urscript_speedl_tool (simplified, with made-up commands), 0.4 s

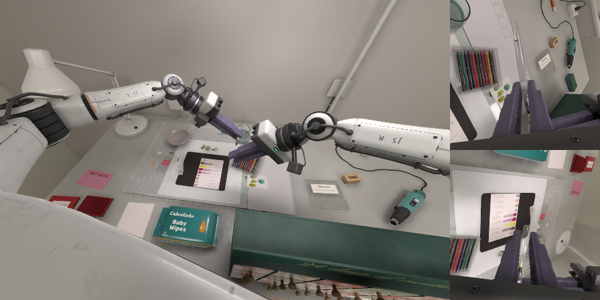R 31 412 332, -69 69 23, -69 -72 9, 14. L 44 401 424, 77 63 -10, 59 -76 -28, 11. Base. Head 21 49. Camera 610, 0 75 66, 100 0 0

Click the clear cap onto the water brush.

right: speedl(in_tool([-0.021, 0.002, -0.001, 0.00, 0.00, 0.00]), a=5)
right: rq_move(237)
left: speedl(in_tool([-0.022, 0.001, 0.000, 0.00, 0.00, 0.00]), a=5)
left: rq_move(241)
set_base([0.000, 0.000, 0.000])
set_head([0.00, 0.00])
